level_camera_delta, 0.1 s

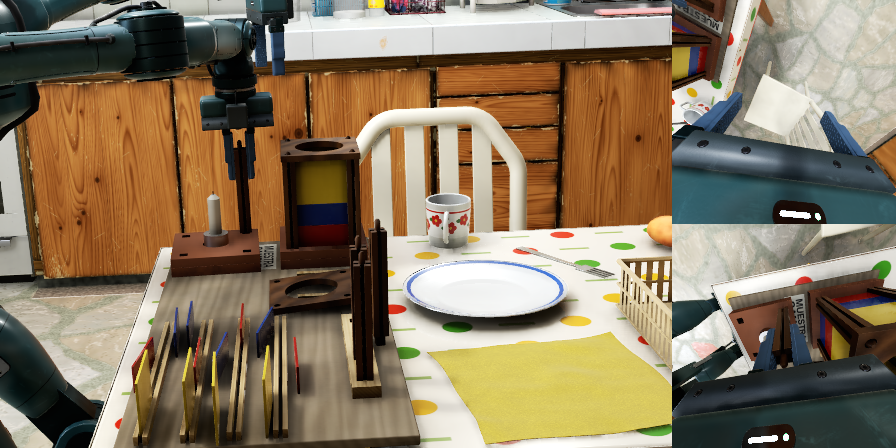R -163 389 1607, 1 100 0, 99 -1 10, 18. L -125 253 1836, 1 100 0, -31 0 95, 110. Base. Camera 532, -1 29 96, 100 3 0

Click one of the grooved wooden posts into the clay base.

R500506500500500500482 L500500500 B500500500
